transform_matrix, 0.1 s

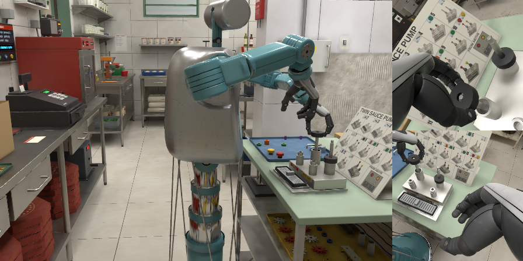R 258 -323 334, -35 43 -83, 94 13 -33, 40, tips 15 19 125, 21 74 125, 4 74 125. L 459 -2 186, 1 3 -100, -92 38 0, 44, tips 15 -16 124, 24 -74 125, 6 -75 125. Base. Camera -53 -1414 529, 1 97 -23, 100 -1 0
right matrix: 0.037 0.936 -0.351 0.258 0.893 0.127 0.433 -0.323 0.449 -0.329 -0.830 0.334; gripper: 0.040; thumb: 0.015 0.019 0.125; index: 0.021 0.074 0.125; middle: 0.004 0.074 0.125
left matrix: -0.385 -0.923 0.007 0.459 -0.923 0.385 0.026 -0.002 -0.026 0.004 -1.000 0.186; gripper: 0.044; thumb: 0.015 -0.016 0.124; index: 0.024 -0.074 0.125; middle: 0.006 -0.075 0.125
base: 0.000 0.000 0.000

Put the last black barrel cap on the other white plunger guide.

right matrix: 0.037 0.936 -0.351 0.259 0.893 0.127 0.433 -0.323 0.449 -0.329 -0.830 0.334; middle: 0.004 0.074 0.124
left matrix: -0.385 -0.923 0.007 0.459 -0.923 0.385 0.026 -0.002 -0.026 0.004 -1.000 0.168; gripper: 0.029; thumb: 0.016 -0.027 0.123; index: 0.024 -0.070 0.124; middle: 0.006 -0.068 0.124
